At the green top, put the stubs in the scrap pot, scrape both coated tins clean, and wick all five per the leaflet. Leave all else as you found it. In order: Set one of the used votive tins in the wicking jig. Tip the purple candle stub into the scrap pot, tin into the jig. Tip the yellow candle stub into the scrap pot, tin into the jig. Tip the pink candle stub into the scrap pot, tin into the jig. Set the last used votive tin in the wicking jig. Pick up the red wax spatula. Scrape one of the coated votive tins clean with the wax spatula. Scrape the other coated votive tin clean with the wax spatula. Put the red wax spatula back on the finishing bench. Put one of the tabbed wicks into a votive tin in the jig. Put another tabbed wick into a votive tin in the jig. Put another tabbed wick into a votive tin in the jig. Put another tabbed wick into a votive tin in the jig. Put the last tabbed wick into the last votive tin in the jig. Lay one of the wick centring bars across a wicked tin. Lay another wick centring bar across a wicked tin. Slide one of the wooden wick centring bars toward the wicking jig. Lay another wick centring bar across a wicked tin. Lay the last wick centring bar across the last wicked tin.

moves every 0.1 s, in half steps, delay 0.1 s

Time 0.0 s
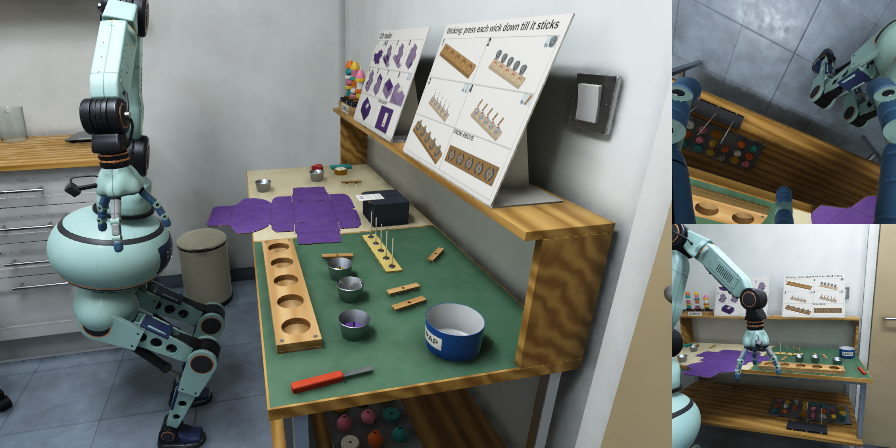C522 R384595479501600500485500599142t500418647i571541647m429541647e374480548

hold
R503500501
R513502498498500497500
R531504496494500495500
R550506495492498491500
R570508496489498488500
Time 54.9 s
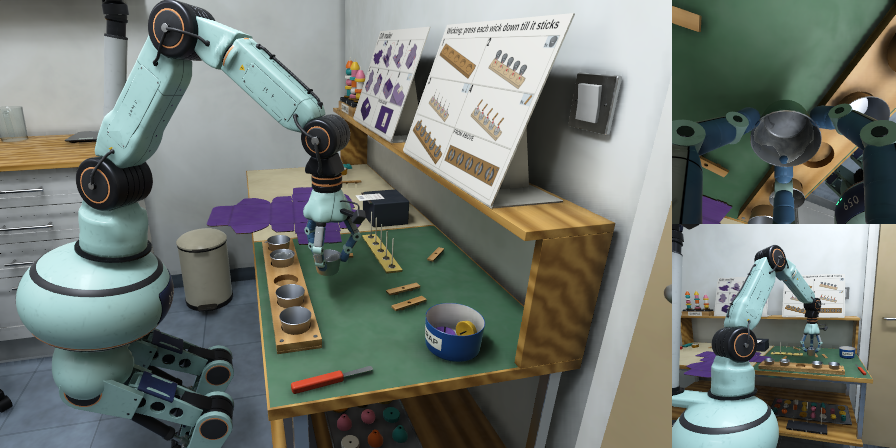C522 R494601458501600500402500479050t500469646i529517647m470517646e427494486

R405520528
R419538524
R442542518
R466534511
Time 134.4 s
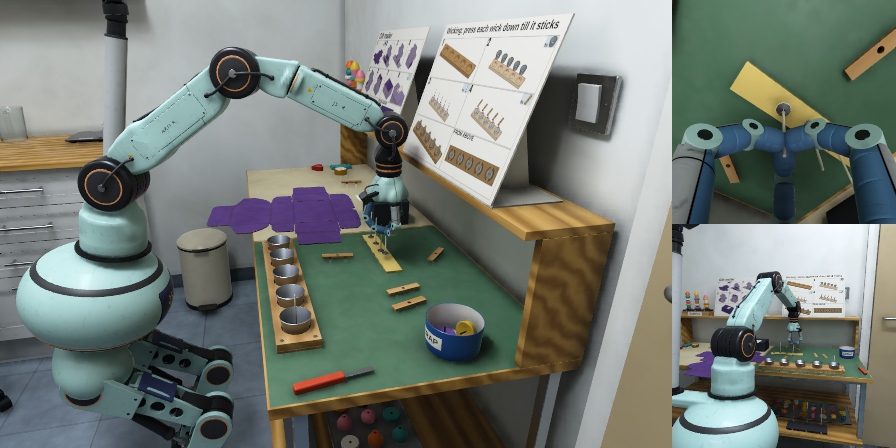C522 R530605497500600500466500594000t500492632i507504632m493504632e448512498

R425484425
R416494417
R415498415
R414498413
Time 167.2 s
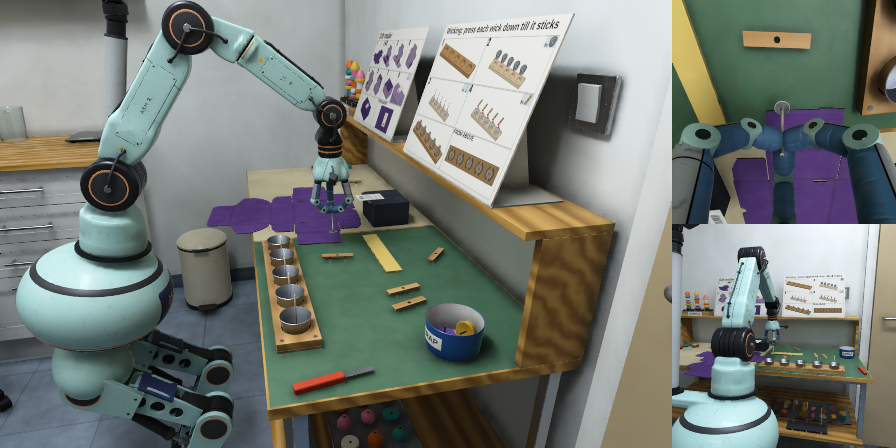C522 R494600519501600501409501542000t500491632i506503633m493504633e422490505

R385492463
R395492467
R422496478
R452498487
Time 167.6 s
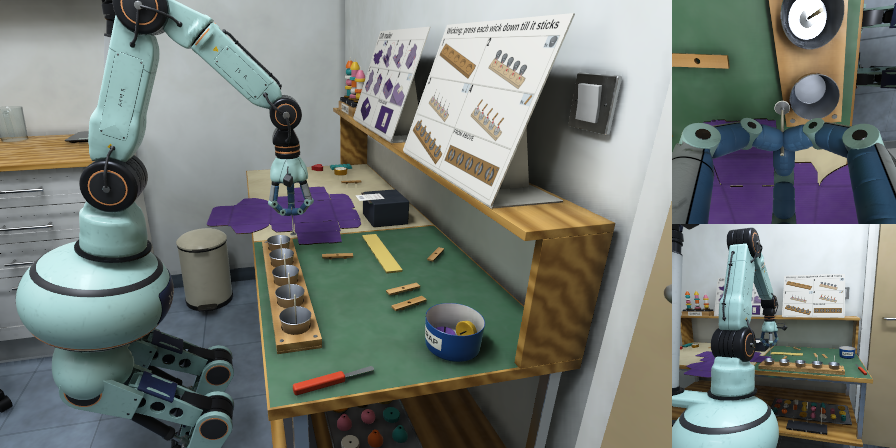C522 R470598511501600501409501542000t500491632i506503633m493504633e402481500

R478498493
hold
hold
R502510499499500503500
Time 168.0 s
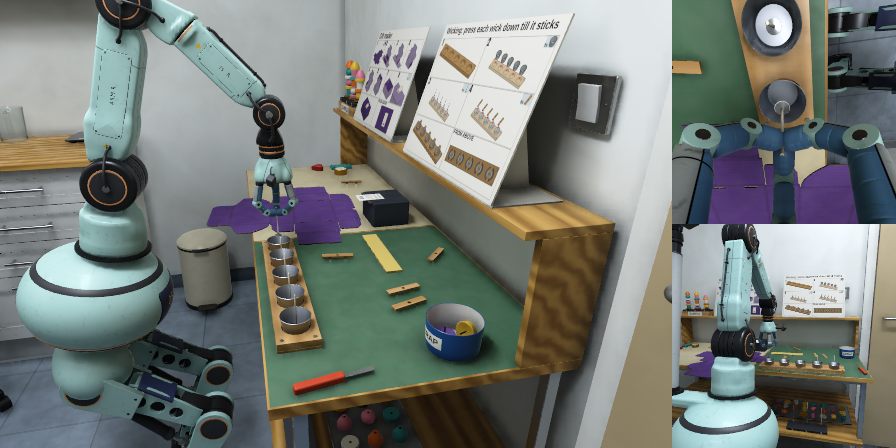C522 R463598509501600500409500542000t500491632i506503633m493504633e397479499

R502520499
R502532499501500502500
R500540500501500502500
R500538500
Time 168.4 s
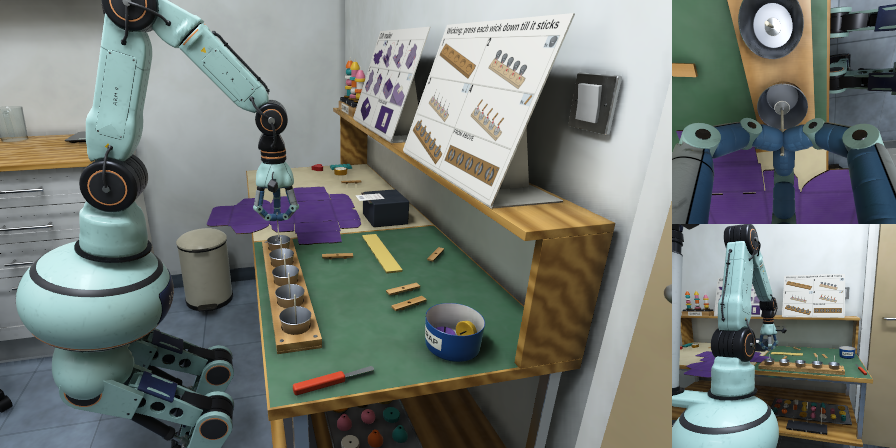C522 R463602509499600500409499542000t500491632i506503633m493504633e400480500

R500528500
R500516500
hold
R500502500
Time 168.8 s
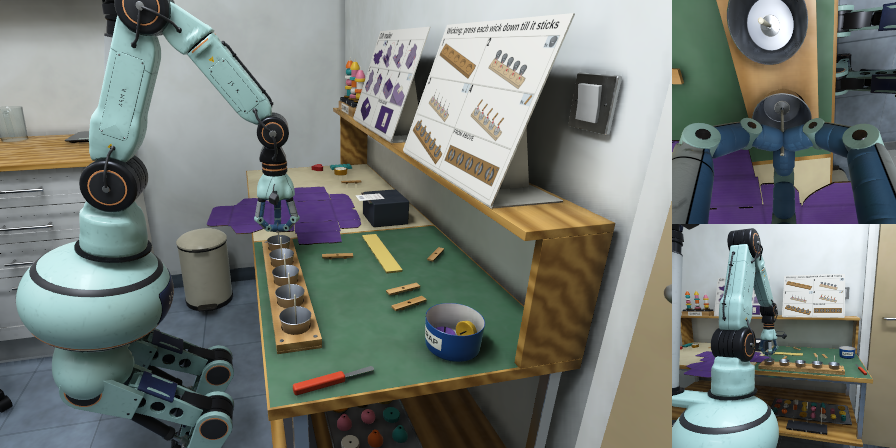C522 R463608509499600501409498542000t500491632i506503633m493504633e405482501

R500502500
Ri497500498
R500502500
hold
R500502500
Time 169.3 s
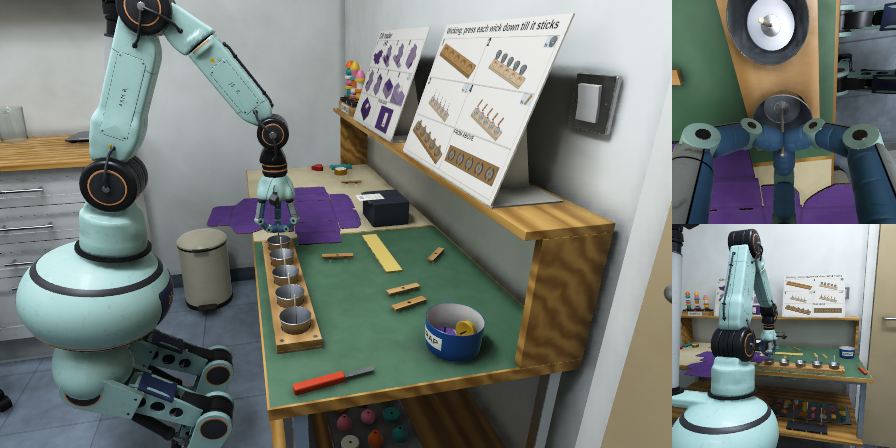C522 R464609509499600501409499542000t500491632i506503633m493504633e406482501

hold
R500502500
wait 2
R500496500
R500492500
R500492500
hold
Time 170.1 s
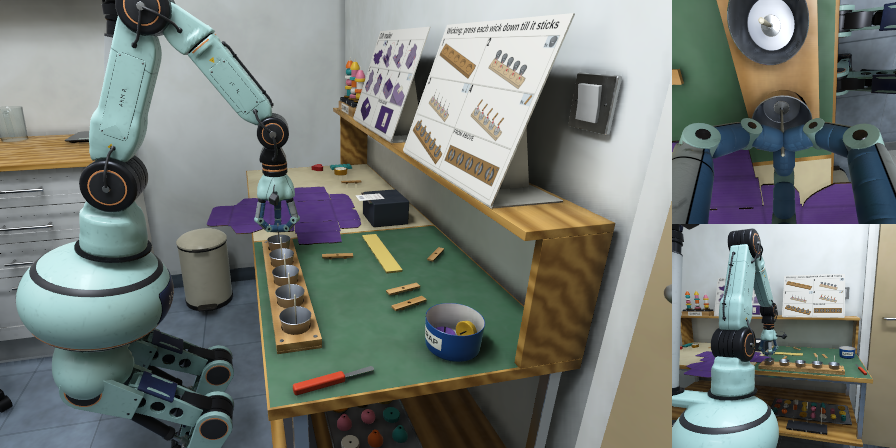C522 R464608509499600501409499542000t500491632i506503633m493504633e405482501

hold
hold
Rt500501500i498499499m501499499
R500502500t500501500i499500500m501500500
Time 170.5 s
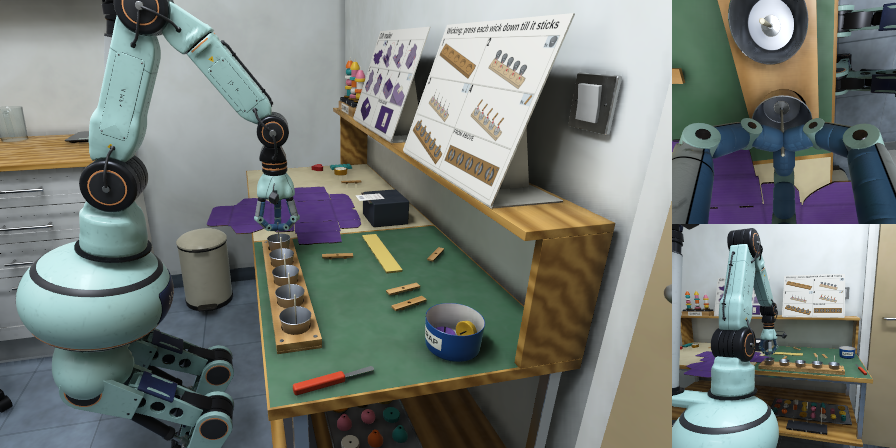C522 R464608509499600501409499542000t500491632i506503633m493504633e405482501

Rt500498500i502501500m498501500
Rt500495500i504502500m496502500
Rt500489500i511506499m490506499
Rt500483501i516510500m484509500
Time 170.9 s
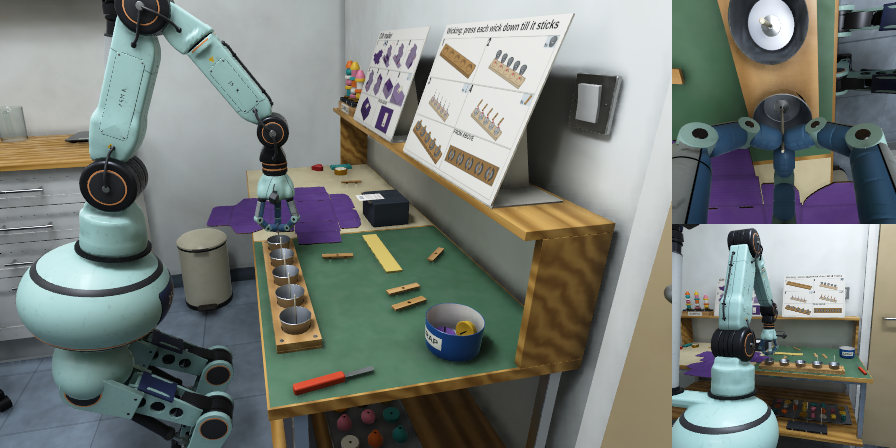C522 R464608509499600501409499542005t500488632i509504633m491505633e405482501

hold
Rm492505500
Rt500498500
Rt500500499
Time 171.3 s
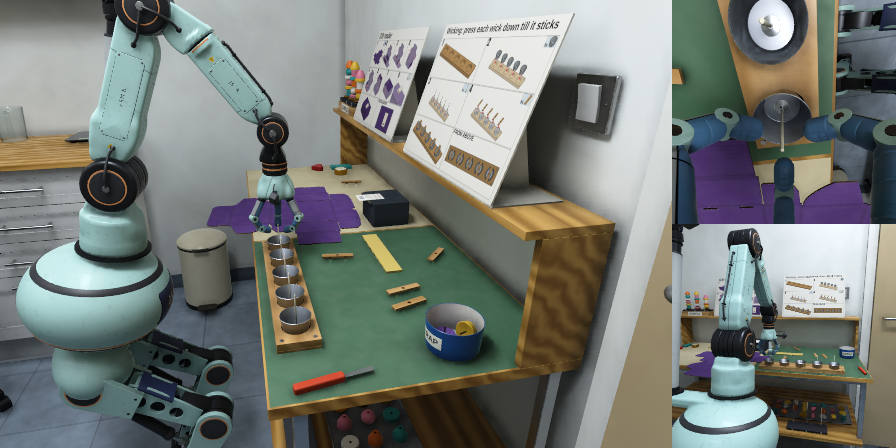C522 R464608509499600501409499542037t500473633i523513633m477513633e405482501

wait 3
R500498500
R500488500
R500472500500502500500
R511468498500510500500
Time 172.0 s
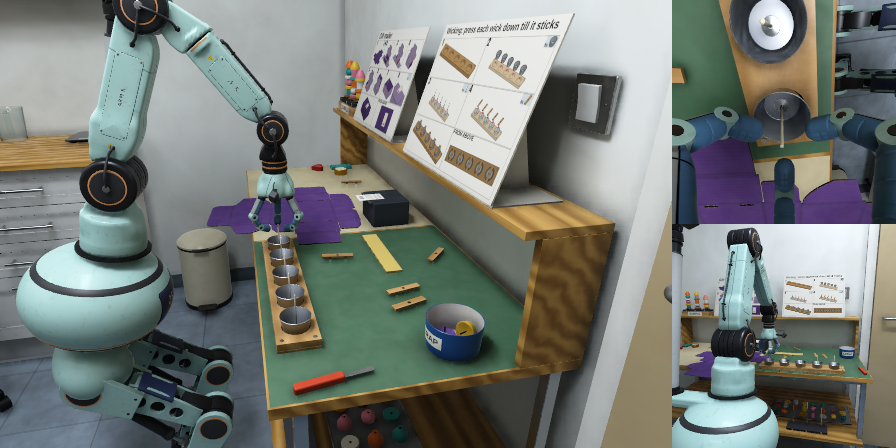C522 R463606509499600501410498543038t500473632i524514633m477514632e404482500

R528476495500522500500
R552498494500540500500
R574526491500560500500
R587546489498572501500
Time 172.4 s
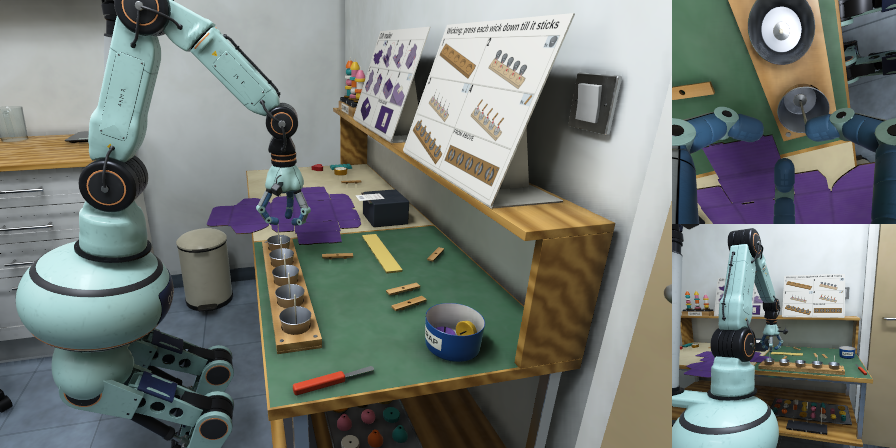C522 R472603508499600501422499562038t500473632i524514633m477514632e405482500

R591552488497574499500
R591552488499574498500
R589550488499572498500
R575544490498562497500
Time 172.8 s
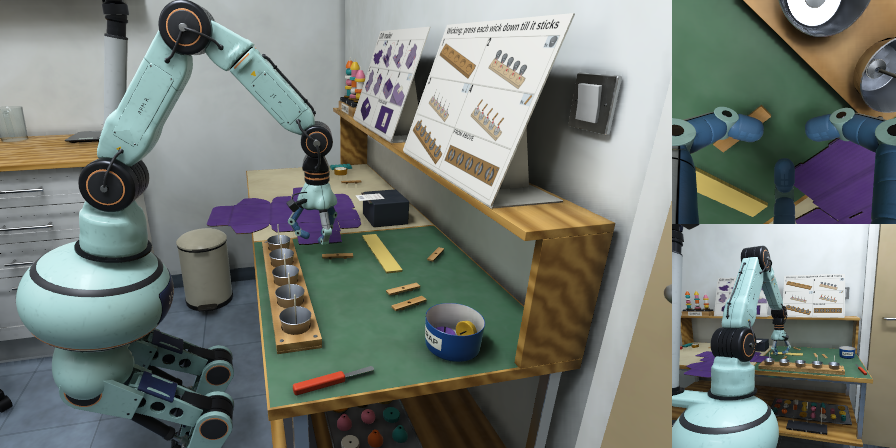C522 R491614505498600501466499594038t500473632i524514633m477514632e425492501

R553532493498546497500
R531516496499526498500
hold
hold
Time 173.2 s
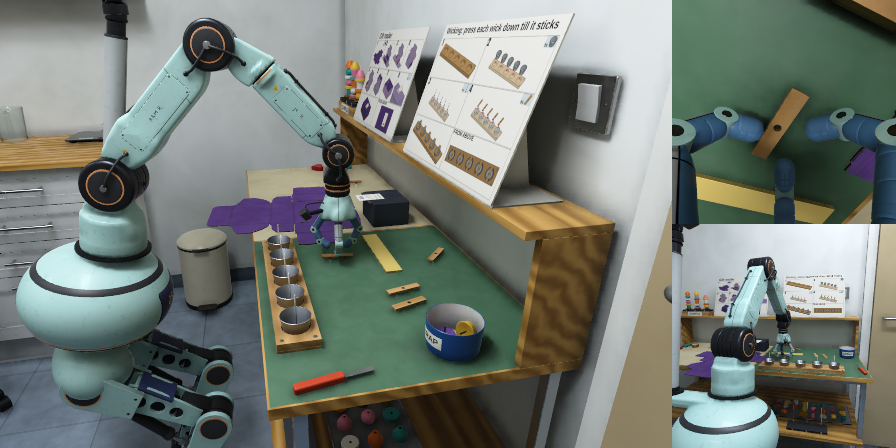C522 R501620504499600500495500600038t500473632i524514633m477514632e436500501

hold
R498504501
R498508501
R498512501
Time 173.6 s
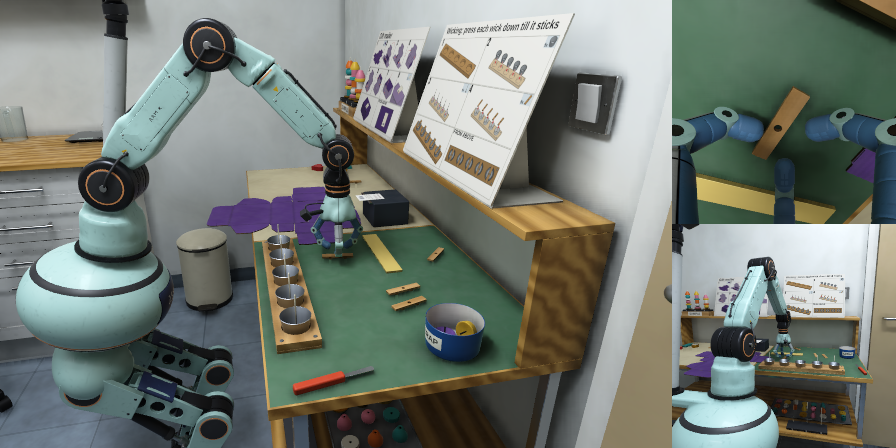C522 R501621504499600500495500600038t500473632i524514633m477514632e436500501

R499514503
R499516503
R500516500
hold
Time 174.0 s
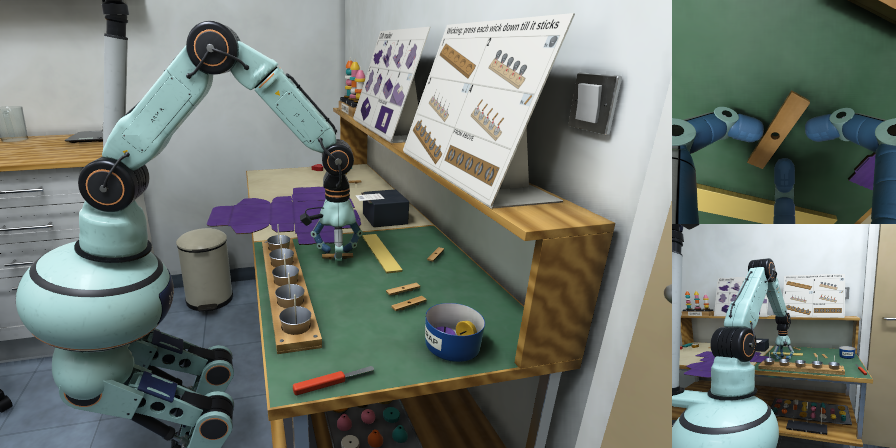C522 R501624504499600500495500600038t500473632i524514633m477514632e438501501

hold
R500500500
hold
R500502500
R500506500
R500508500
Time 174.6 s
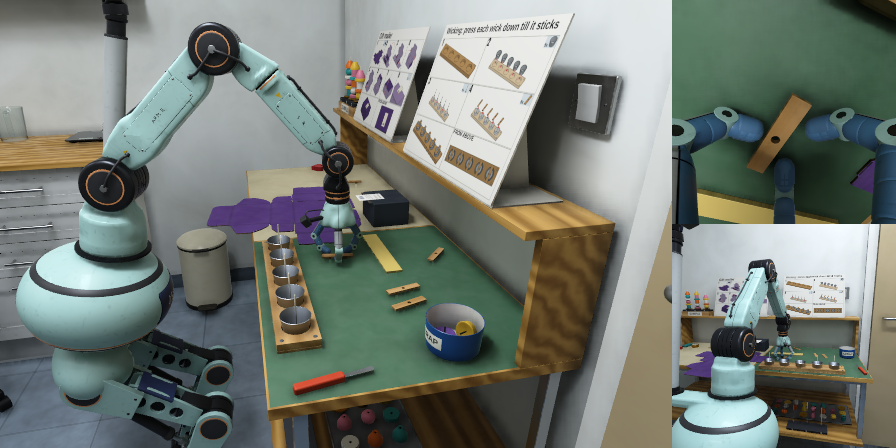C522 R501625504500600500495500600038t500473632i524514633m477514632e438502501

R500510500501500497500
R500500500500500500500
Rt500500501m499500501
hold
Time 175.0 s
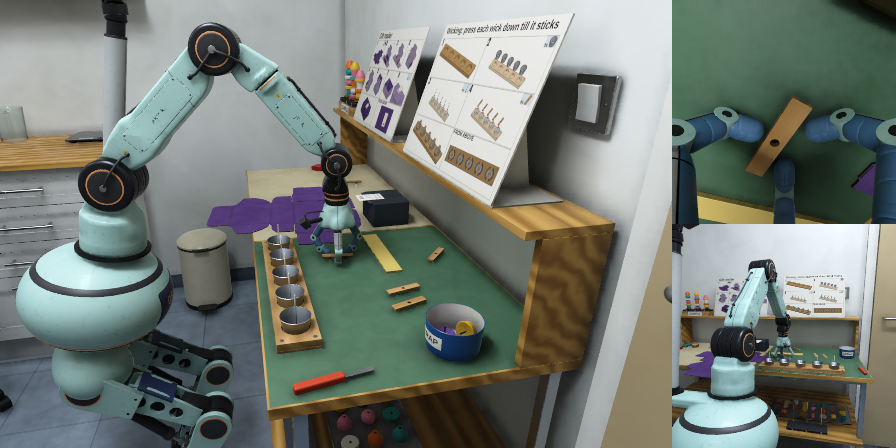C522 R501625504500600500495500600038t500473632i524514632m477514632e438502501

hold
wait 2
Rt500505500i496497500m504497500
hold
Ri496497500
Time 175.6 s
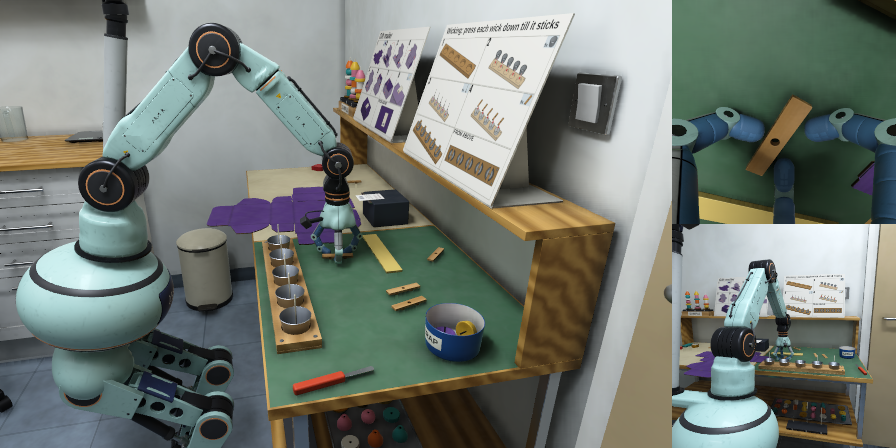C522 R501625504500600500494500600034t500475633i522513633m478513632e439502501

R500502500t500503500i495498500m504498500
Rt500503500i495498500m504498500
Ri496498500m504498500
Rt500503500i496497500m504498500
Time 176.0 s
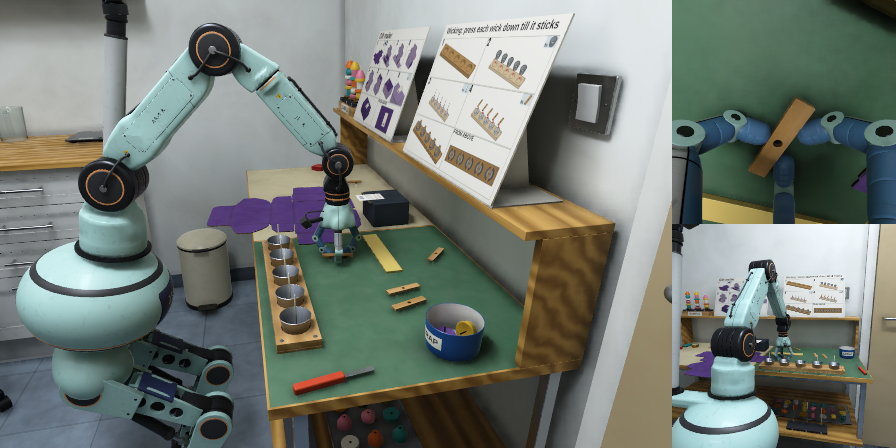C522 R501625504500600500495500600024t500479633i517510633m483510632e439502501

Rt500498500i496497500m500500501
Ri496497500m499500500
R500504500t500501499i499499499m502498499
Rt500505498i498498497m504497497
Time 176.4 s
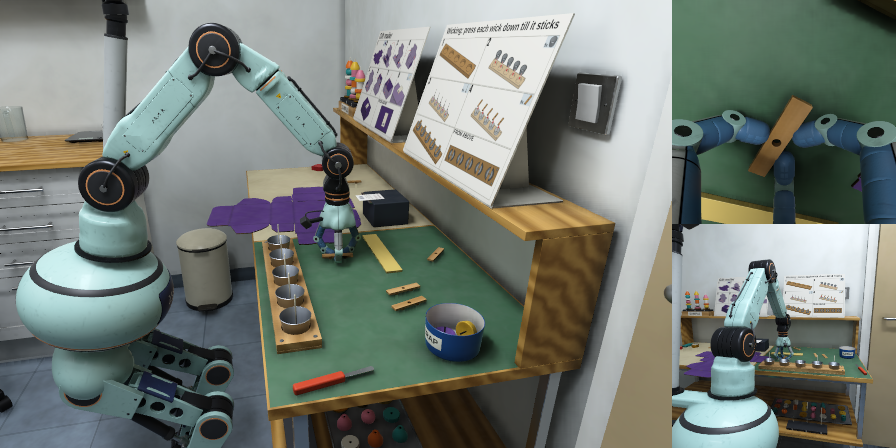C522 R501625504500600500495500600021t500478633i513508633m484509632e439502501

R500502500i499499498
Ri498498498
Ri499498499m502497499
Rm501497500
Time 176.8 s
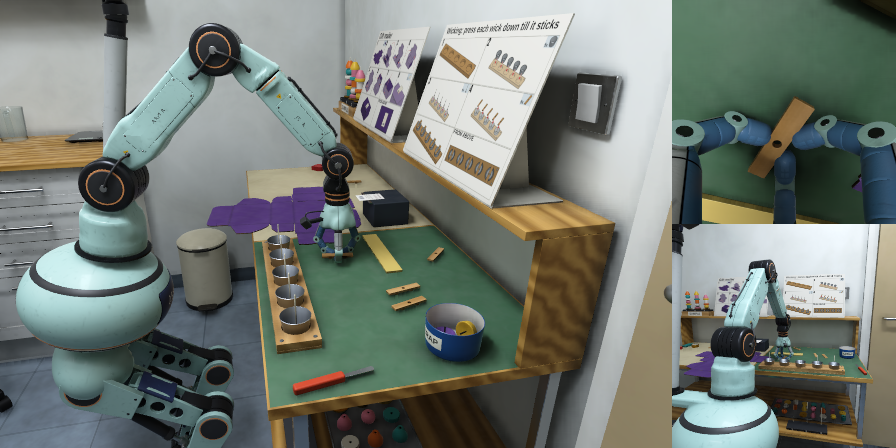C522 R501625504500600500495500600018t500480632i513508631m487508631e439502501

hold
hold
R500496500
R500490500
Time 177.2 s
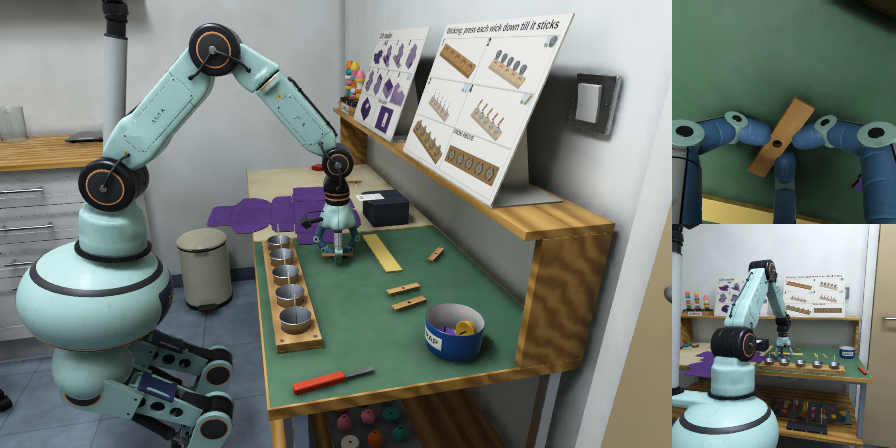C522 R501625504499600500494500600017t500480632i513508631m487508632e439502502

R497472499501500497500i498498498m502498498
R493450497501498497500
R481424494500494500500
R468406488501492502500
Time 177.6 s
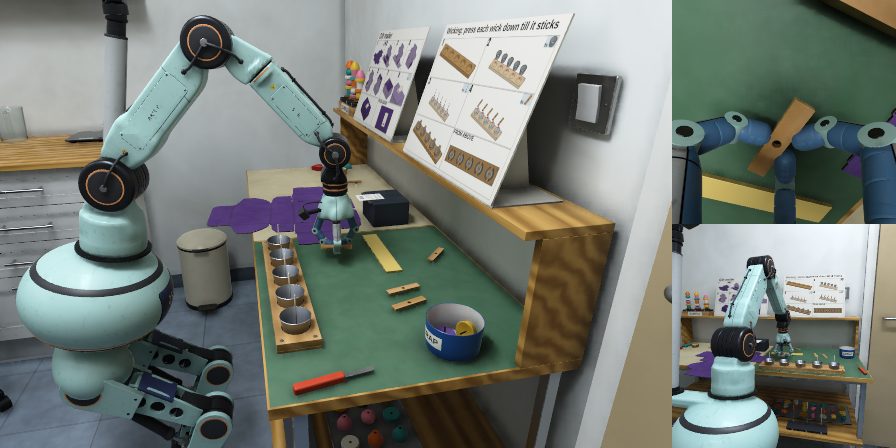C522 R500617504501600500493500600017t500480632i512508631m488508631e435499501

R445416480500490500500
R425438471500488500500
R406468465499486503500
R396490462499488503500
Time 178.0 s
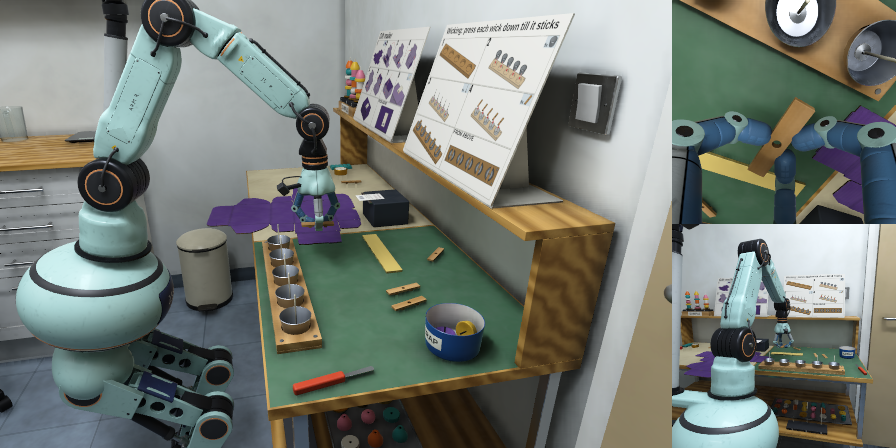C522 R487601499501600500485500599017t500480632i512508630m488508631e418488499

R414502469500490500500
R443504481500494500500
R474502491t500504498i499497500
hold
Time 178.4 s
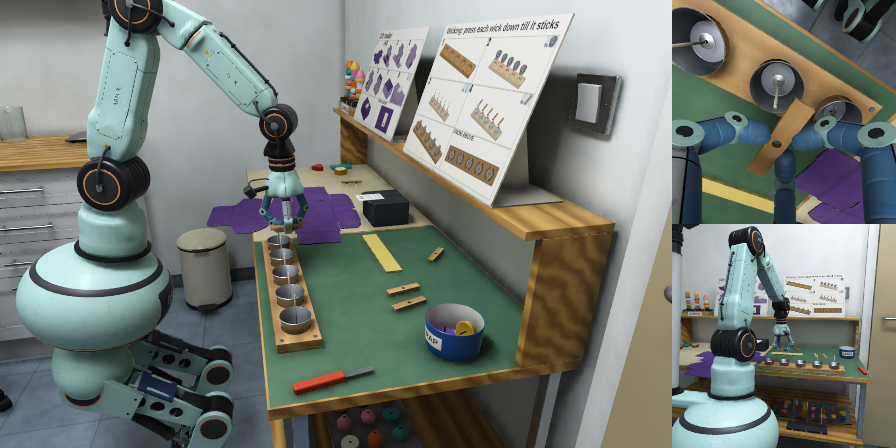C522 R470601493502600501479500598017t500480632i512508630m488508631e405482498

hold
hold
R495504493
R489506488
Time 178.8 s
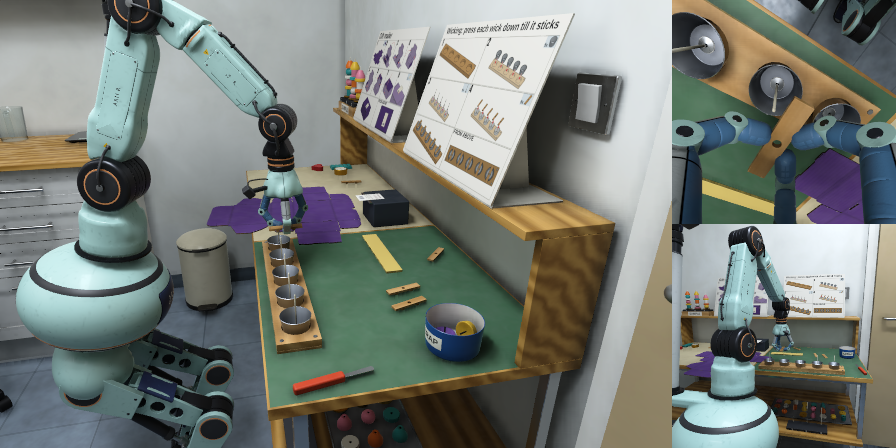C522 R470601493501600500479500598017t500480632i512508631m488508631e404482498

R487508485
R487512485
R493516490
R498518497
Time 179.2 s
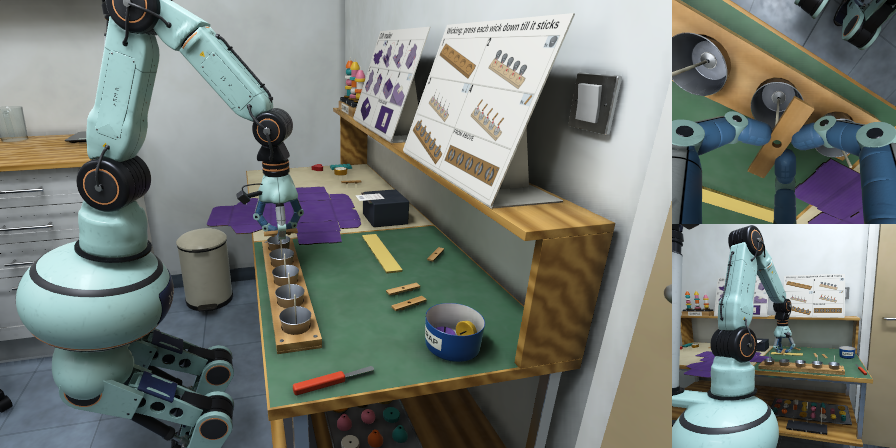C522 R468604490501600501479500598017t500480632i512508631m488508631e404481498

R500516500
R500510500
hold
R500502500
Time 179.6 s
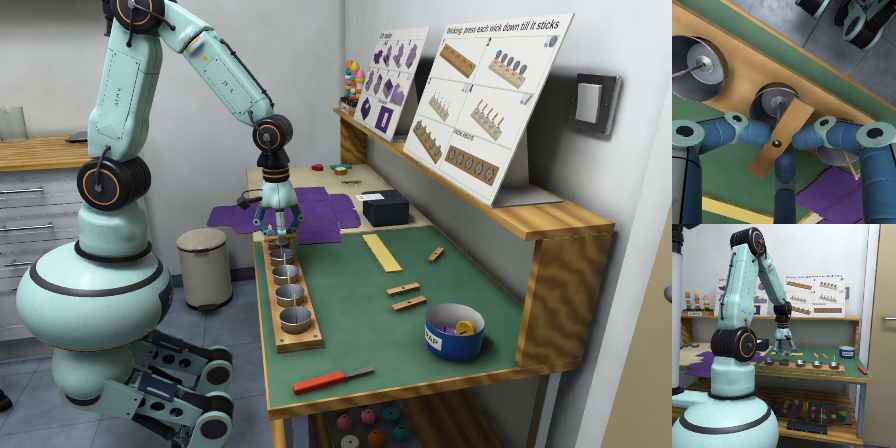C522 R468606490501600500479500598017t500480632i512508631m488508631e406482498

hold
Ri498498498
R500502500
R500512500
R499524498
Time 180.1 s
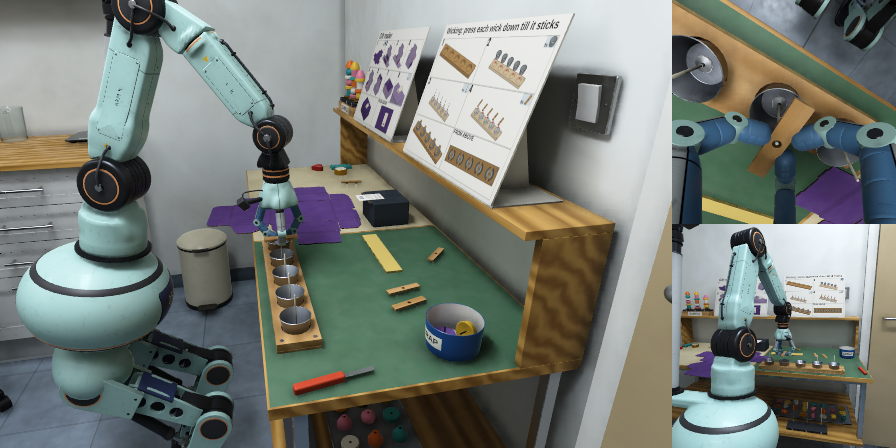C522 R468607490501600500479500598016t500480632i512508631m488508631e406482498

R499530498
R500532500
R500524500
R500514500
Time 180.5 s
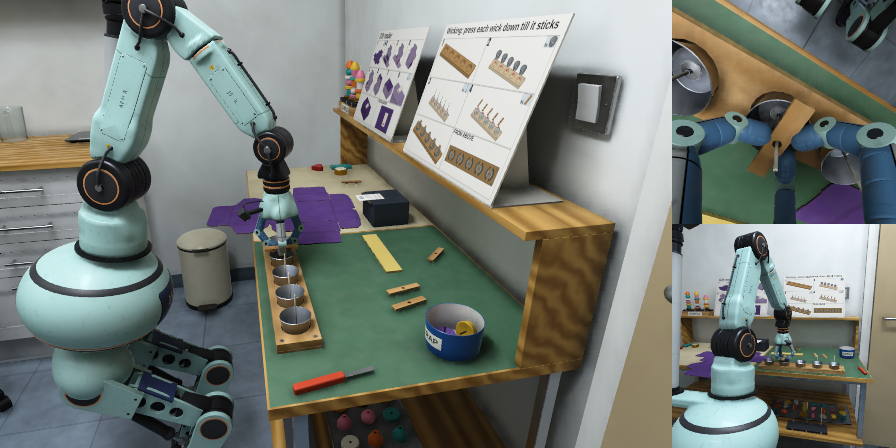C522 R468614489501600500479500598016t500480632i511509631m488508631e411484497

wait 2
R500500500
hold
Rt500503499i500498500
Rt500501500i500499500m500499500
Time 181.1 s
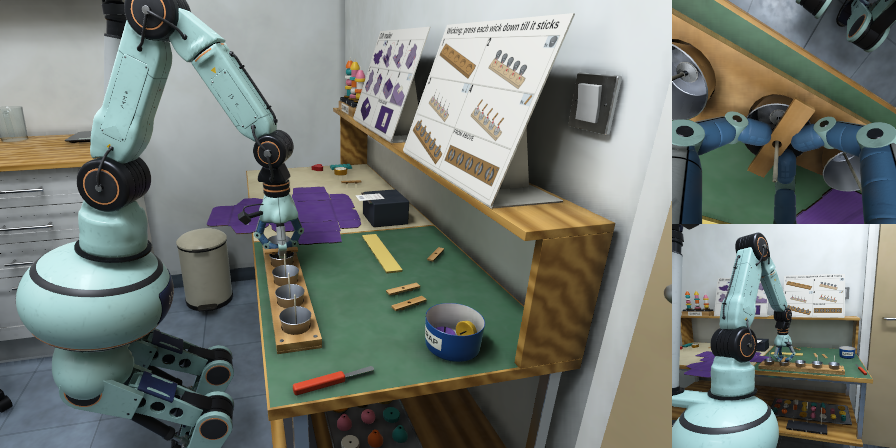C522 R468615489501600500479500598016t500480632i511509631m488508631e412485497

R500496500t500499500i501501500m499501500
R500488500t500497500i503502500m497502500
R500478500t500495500i505503500m495503500
R502462499500498500500t500491501i511505501m490505501
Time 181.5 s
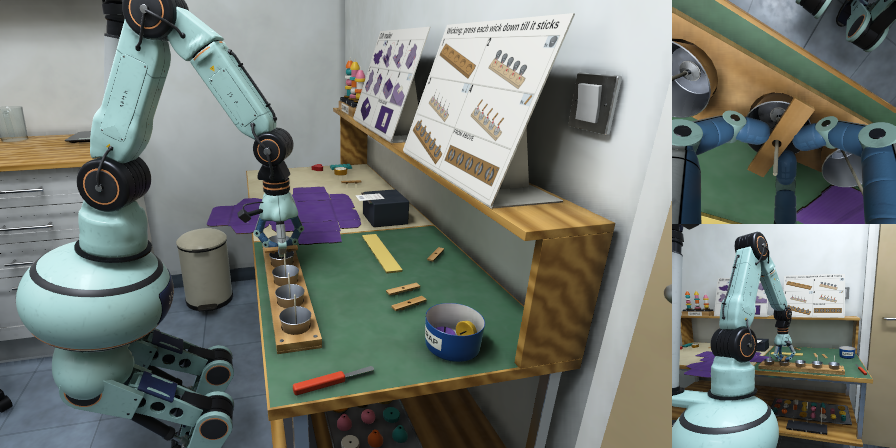C522 R468613489501600500479500598021t500478633i513510631m486510631e411484497

R508450497t500495500i509503501m492504501
R526452485500498500500m494502501
R548462472498496501500t500501499
R576478455499492503500
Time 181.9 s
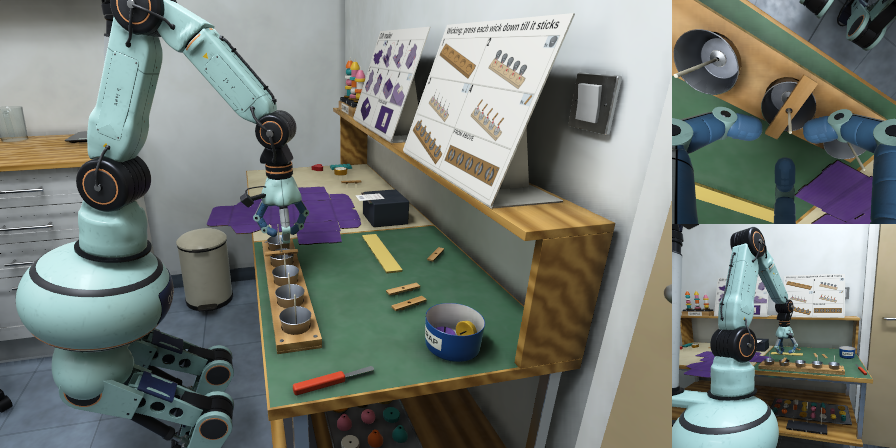C522 R471603487501600500478500597037t500472633i522513632m478513632e406482497

R595488445501490502500
R601496438500490500500
R602498437499488498500
R604500439499488498500
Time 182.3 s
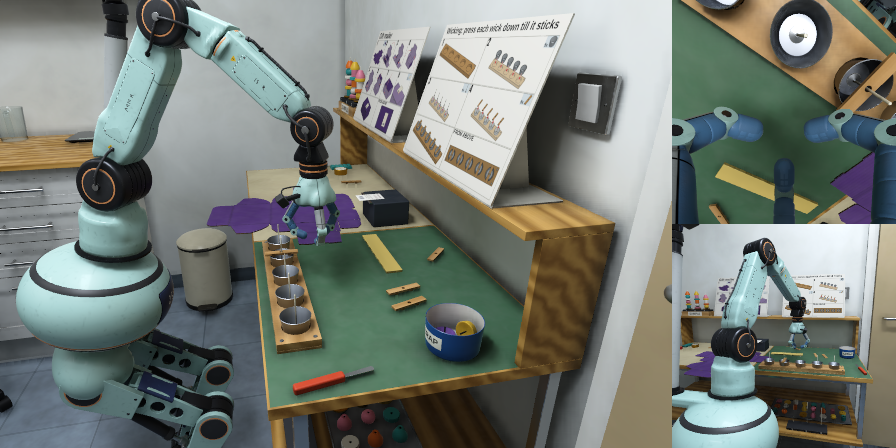C522 R491600475500600501470499596037t500473632i523513632m477513632e419488493

R604502439499488498500
R604504439499490498500
R602508440499490498500
R595526445499488498500
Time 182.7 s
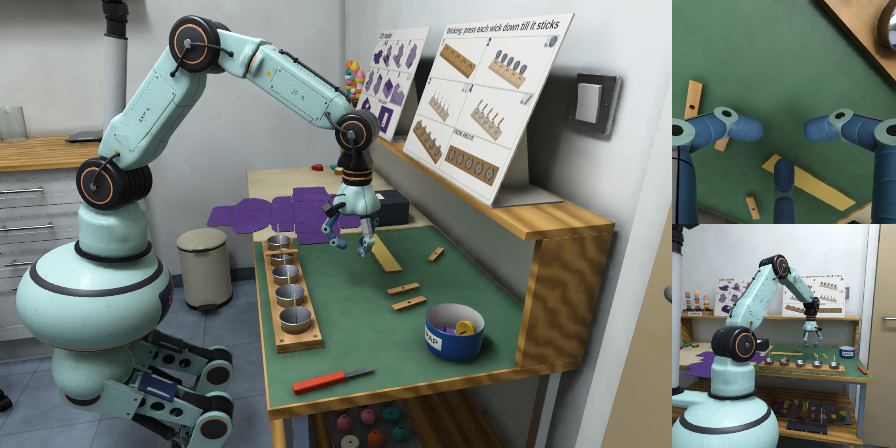C522 R514601462499600500463499593037t500473632i523513632m477513632e436500486

R584548452499488498500
R574570456499490498500
R563580462501490497500
R547566473501492497500
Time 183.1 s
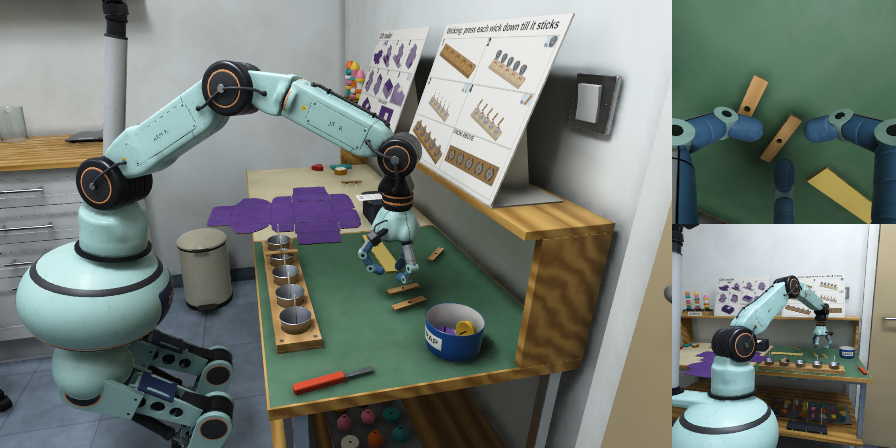C522 R531612451499600500455499589037t500473632i523513632m477513632e452520478

R532544483
R516522491498498497500
hold
hold
